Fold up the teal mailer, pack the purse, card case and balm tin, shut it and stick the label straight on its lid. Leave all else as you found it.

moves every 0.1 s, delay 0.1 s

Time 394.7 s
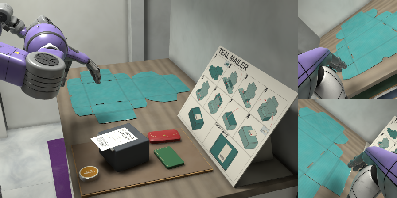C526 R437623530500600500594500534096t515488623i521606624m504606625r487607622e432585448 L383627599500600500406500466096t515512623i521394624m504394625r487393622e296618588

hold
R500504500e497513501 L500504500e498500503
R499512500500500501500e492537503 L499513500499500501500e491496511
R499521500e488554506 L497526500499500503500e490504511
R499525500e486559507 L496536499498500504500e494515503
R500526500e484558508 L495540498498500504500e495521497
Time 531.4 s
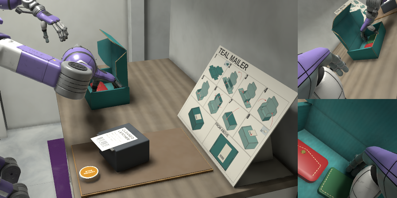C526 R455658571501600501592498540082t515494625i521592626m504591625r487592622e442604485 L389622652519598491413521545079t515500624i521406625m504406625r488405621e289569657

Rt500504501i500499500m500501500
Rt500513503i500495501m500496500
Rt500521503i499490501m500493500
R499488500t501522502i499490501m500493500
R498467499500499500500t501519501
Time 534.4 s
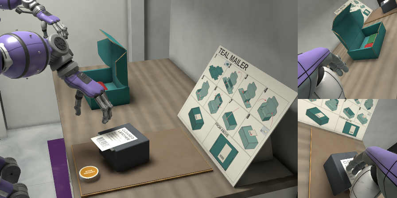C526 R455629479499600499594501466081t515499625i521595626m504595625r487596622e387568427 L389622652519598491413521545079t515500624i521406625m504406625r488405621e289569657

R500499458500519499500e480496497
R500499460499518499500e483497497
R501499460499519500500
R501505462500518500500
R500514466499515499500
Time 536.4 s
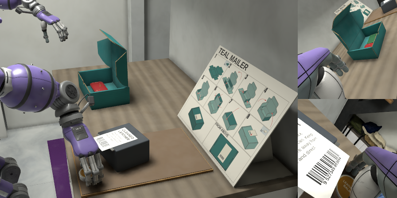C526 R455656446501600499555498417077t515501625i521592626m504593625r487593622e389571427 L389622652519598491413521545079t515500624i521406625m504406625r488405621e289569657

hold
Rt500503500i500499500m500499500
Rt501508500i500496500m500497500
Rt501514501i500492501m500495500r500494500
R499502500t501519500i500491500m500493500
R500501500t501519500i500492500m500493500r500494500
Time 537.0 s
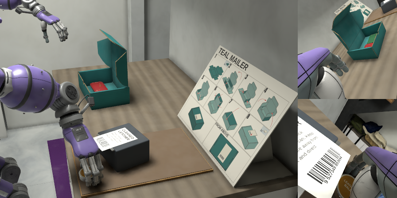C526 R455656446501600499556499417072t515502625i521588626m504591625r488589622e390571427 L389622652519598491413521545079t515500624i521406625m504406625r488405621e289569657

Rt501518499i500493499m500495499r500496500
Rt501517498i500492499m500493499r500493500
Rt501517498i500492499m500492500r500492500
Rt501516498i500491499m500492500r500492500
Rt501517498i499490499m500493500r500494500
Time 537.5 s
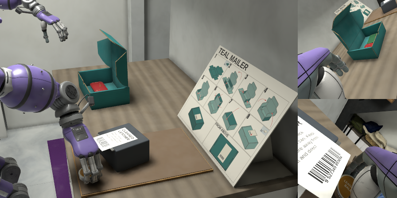C526 R455656447501600499556499417050t515515624i521579625m504581625r488579622e389571427 L389622652519598491413521545079t515500624i521406625m504406625r488405621e289569657

Rr500496500
Rt501518497r500497500
R500502499i500491499m500494499
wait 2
R500491499
R500478499
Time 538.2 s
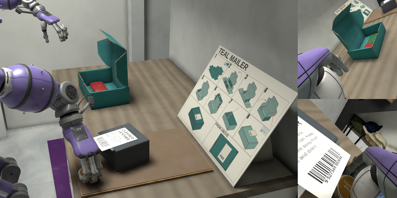C526 R455656447501600499556499417049t515514624i521577625m504579625r488573622e389571427 L389622652519598491413521545079t515500624i521406625m504406625r488405621e289569657

R500462500
R500451501e480495496
R500448505500497500500e482497497
R500454512500494500500e488497498
R499472523500488501500e499499501
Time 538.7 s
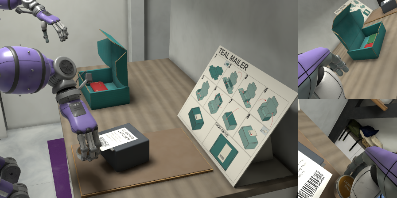C526 R455635447501600499557498418049t515515624i521578625m504579625r488573622e381568425 L389622652519598491413521545079t515500624i521406625m504406625r488405621e289569657

R499492533500483501500e505501501
R500499537500481501500e509502501
R500501538500481501500e513505502
R500501538500482501500
R499502537501482501500
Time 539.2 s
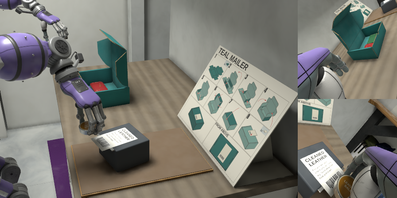C526 R455628465500600499579499438049t515515624i521578625m504579625r488573622e384569426 L389622652519598491413521545079t515500624i521406625m504406625r488405621e289569657

R499502537501481501500
R499501536501481501500
R500501529501485501500
R500501522501489502500
R500500519501491502500
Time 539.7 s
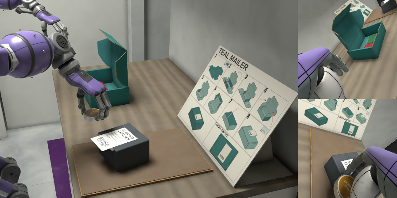C526 R455629484499600499595501468049t515515624i521578625m504579625r488573622e392571428 L389622652518598491413521545079t515500624i521406625m504406625r488405621e289569657

R500500520501490502500
R499501527501486502500
R499501534501483501500
R500501537500481500500
R499502537500481500500
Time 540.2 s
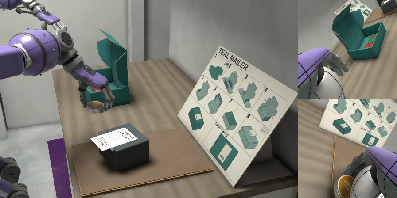C526 R455629496495600500599504489049t515515624i521578625m504579625r488573622e401573431 L389622652519598491413521545079t515500624i521406625m504406625r488405621e289569657

R499501537501482499500
R499500538501482498500
R499501538501481499500
R498502539501481500500
R494502543500485501500
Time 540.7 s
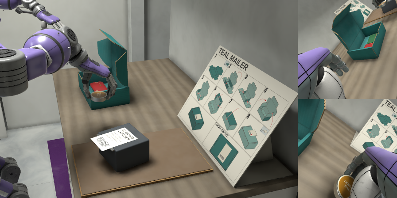C526 R455630519497600499596503528049t515515624i521578625m504579625r488573622e415579438 L389622652518598491413521545079t515500624i521406625m504406625r488405621e289569657

R490502549500489501500e537513536
R485502552501493500500m501493498e537513542
R482502550e535513549
R483504550
R488504552
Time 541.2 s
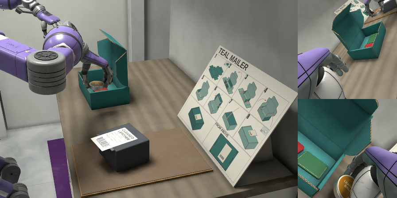C526 R450631542497600499589504545049t515515624i521578625m504579625r488573622e434586458 L389622652518598491413521545079t515500624i521406625m504406625r488405621e289569657

R501505551501501498500
R512508547501502497500
R516522534501503497500
R515537518502504497500e499517515
R511542505e496517501
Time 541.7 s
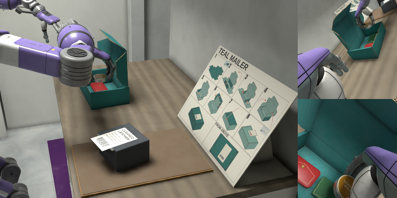C526 R451637571500600499591501542049t515515624i521578625m505579625r488573622e444594486 L389622652518598491413521545079t515500624i521406625m504406625r488405621e289569657

R506538496e494516493
R503531494e494514493
R501519497e497508496
R500510499
hold
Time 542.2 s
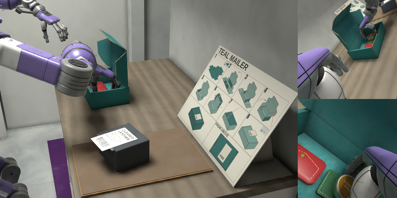C526 R454655571501600501591499540049t515515624i521578625m505579625r488573622e442602485 L389622652518598491413521545079t515500624i521406625m504406625r488405621e289569657

hold
hold
Rt500509499i500495499m500496499 Lt500495500i500505500m500505500r500505500
Rt499500500i500499500m500499500 Lt500490501i500506501m500503500
Rt500499500i500501500m500501500r500501500 Lt500498500i500502500r500502500
Rt500499500i500502500m500502500r500502500 Lt500495500i500504500m500502500r500501500
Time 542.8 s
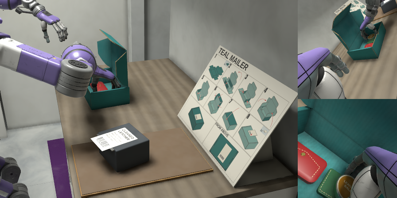C526 R454656571501600501591498540051t515513624i522578625m504580625r488573622e442602485 L389622652519598491413521545069t515494625i521411626m504409625r488410621e289569657

Rt500499500i500503500m500503500r500503500 Lt500484499i499510500m500506500
Rt500498500i500503500m500503500r500504500 Lt500497500i500502500m500502500
Rt500492500i500508500m500508500r500512500 Lt500506500i500496500m500499500
Ri500508500m500506500r500514500
hold
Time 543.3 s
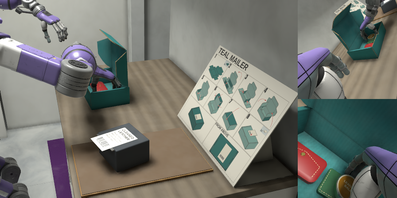C526 R454656571501600501591498540064t515508624i522585625m504587625r488583622e442602485 L389622652519598491413521545064t515492625i521413626m504412625r488410621e289569657

hold
Rr500501500
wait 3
R499488499
R498467499499499500500
R495454496499498501500
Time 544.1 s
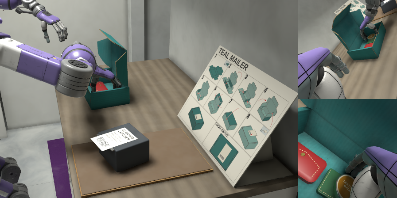C526 R454653571502600501592498540070t515504624i522589625m504589625r487590622e442601485 L389622652519598491413521545068t515495625i521411626m504411625r488410621e289569657

R491452492499497502500e504476494
R486461481499496502500e501476482
R481479467499495502500
R484491461500492501500
R496494463503487499500
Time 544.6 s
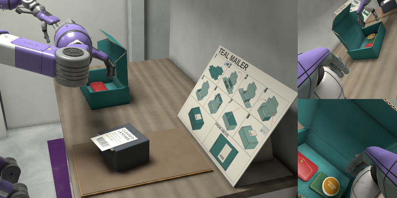C526 R448633562499600500589501546070t515504624i522589625m504589625r487590622e442591477 L389622652519598490413521545068t515495625i521411626m504411625r488410621e289569657

R505495468504483498500
R510496472504482497500
R511497474505482497500
R511496474505483497500
R512496473505483496500
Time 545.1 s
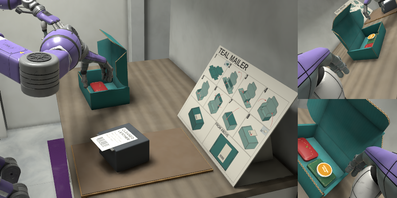C526 R449630545503600507571493570070t515504624i522589625m504589625r487590622e427584449 L389622652519598490413521545068t515495625i521411626m504411625r488410621e289569657

R511497474505483496500
R511496474505483497500 L511498497498502498500
R511496474505483497500 L529493491496506494500
R513495478506483496500 L542490487494509492500
R515493484507484496500 L546489486493509492500
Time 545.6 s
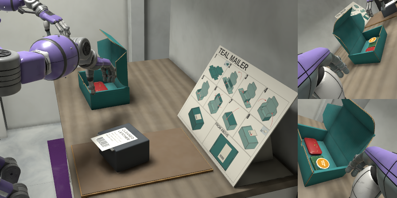C526 R455628532506598516547483587070t515504624i522589625m504589625r487590622e409577435 L393621651521597488415524546068t515495625i521411626m504411625r488410621e293577659

R519489496509485496500 L548489485493509491500
R521484511512487497500 L547489485493509491500e550535503
R522481521514488499500 L546490485493509491500
R523480524515489499500 L546490486493509491500
R524479525516489498500 L547490485493509490500
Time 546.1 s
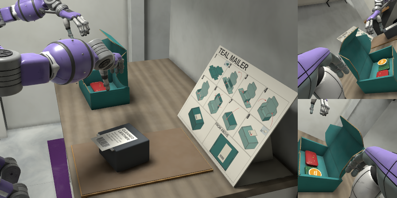C526 R466620532505592538518462591070t515504624i522589625m504589625r487590622e413578437 L421614641533589468431546556069t515495625i521411626m504411625r488410621e320601662

R524480524515489498500 L546489485493509491500
R524480524515489498500e528510527 L546489485493509491500
R525480525515489498500e528512531 L547490485493509490500
R519484519512492499500e521513526 L536492488495507492500
R508494508505497500500e508509512 L516496495
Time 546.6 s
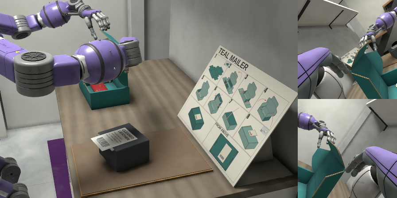C526 R479608547497577563497437577070t515504624i522589625m504589625r487590622e428585451 L447608631540576449452564559069t515495625i521411626m504411625r488410621e351608654

L502498499499500499500
hold
R500501500500500500500
hold
R500500500
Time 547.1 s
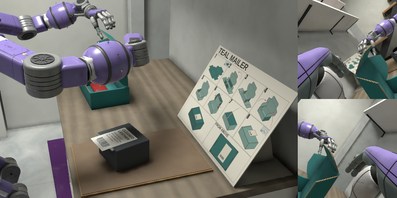C526 R481606549496574567495433574070t515504624i522589625m504589625r487590622e430587454 L451606630541574447455567559069t515495625i521411626m504411625r488410621e356608652

R496500508 L503501492
R490501522e503509506 L508502478
R485503531e505514510 L511502468
R485503532e505513511 L511503466
R485503529e505509510 L509503468500501500500
